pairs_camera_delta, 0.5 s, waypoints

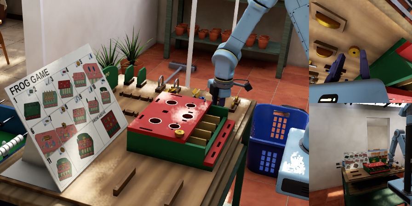R 233 21 1627, -5 91 42, 34 41 -85, 39. Camera 730, 5 -91 -42

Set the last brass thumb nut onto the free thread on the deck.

position x=-3 y=+13 z=+9 rotation rx=-0.1 ry=+0.7 rz=+0.2
